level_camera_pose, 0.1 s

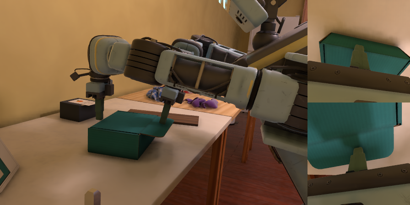R 49 262 945, -21 98 6, 24 -1 97, 0. L -169 259 935, 1 100 2, 24 -2 97, 0. Base. Camera 1135, 1 21 98, 100 -6 0
R512566486479598506524499597000 L458565484501600502524498597000 B500500500

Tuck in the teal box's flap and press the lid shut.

R512568486480598506524499597000 L458566484500600501524500597000
